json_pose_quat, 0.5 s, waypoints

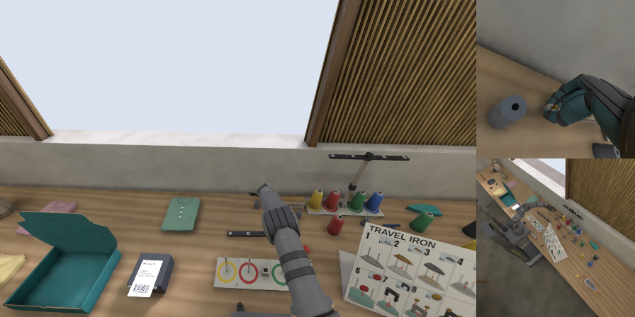R 678 22 799, 0 0 -100, 86 -50 0, 11, tips 13 26 104, 18 49 105, 3 49 105. Base. Camera 28 163 1574, 80 3 -59, 4 -100 0
{"arm": {"position": [0.678, 0.022, 0.799], "rotation": [0.000, -0.867, -0.498, 0.000], "gripper": 0.011, "thumb": [0.013, 0.026, 0.104], "index": [0.018, 0.049, 0.105], "middle": [0.003, 0.049, 0.105]}, "base": [0.000, 0.000, 0.000]}

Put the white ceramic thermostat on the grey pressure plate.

{"arm": {"position": [0.675, 0.008, 0.841], "rotation": [0.001, -0.865, -0.501, -0.001], "gripper": 0.000, "thumb": [0.014, 0.038, 0.100], "index": [0.017, 0.040, 0.102], "middle": [0.003, 0.047, 0.104]}}
